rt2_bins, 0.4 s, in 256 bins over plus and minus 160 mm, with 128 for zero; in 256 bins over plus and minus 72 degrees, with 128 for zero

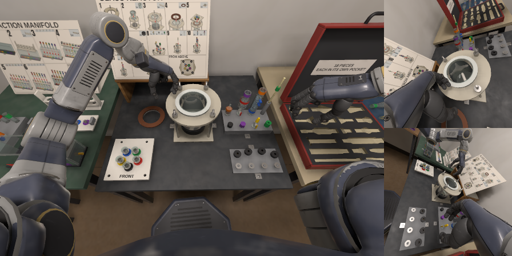R 322 -342 239, -1 0 -100, 56 83 0, 36, tips 15 22 124, 23 72 126, 6 72 125, -10 40 66, -22 39 60. L 506 60 182, -16 6 -98, -51 85 13, 54, tips 15 -15 124, 24 -83 126, 7 -84 125, -10 -40 66, -22 -40 59. Base. Camera 102 -7 569, 53 -4 -84, -8 -100 0

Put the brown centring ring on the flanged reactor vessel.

0 128 128 128 128 128 128 160 128 128 128 128 128 128 128 128 128 128 128 128 128 128 128 149 204 93 125 120 114 144 128 129 128 128 132 128 128 132 128 128 128 128 128 128 128 128 128 128
